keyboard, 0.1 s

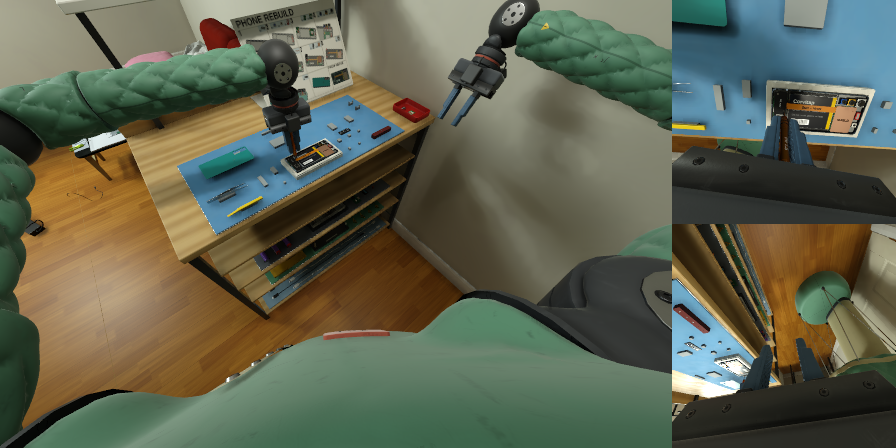R 306 347 574, -39 87 -31, 62 0 -79, 34. L -124 420 546, 0 100 0, 87 0 49, 12. Base. Camera 504, 0 83 55, 100 0 0

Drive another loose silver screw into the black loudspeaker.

L> e12 x12
